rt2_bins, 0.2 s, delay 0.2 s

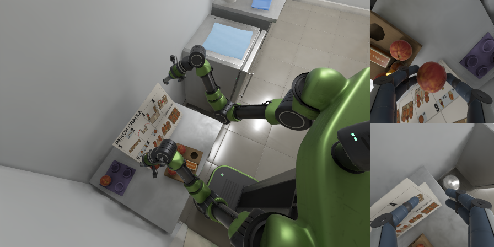R 648 -281 298, 41 -13 -90, -53 -84 -12, 51, tips 0 -35 145, 12 34 146, -12 33 146. L 543 141 149, 11 2 -99, 80 60 10, 49, tips 0 33 145, 12 -33 146, -12 -33 146. Base. Camera 275 226 1036, 23 -37 -90, -89 -46 -4

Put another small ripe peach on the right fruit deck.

0 128 128 128 128 128 128 151 128 128 128 128 128 128 128 128 128 103 99 123 115 123 126 186 128 128 128 128 128 128 128 128 128 128 128 128
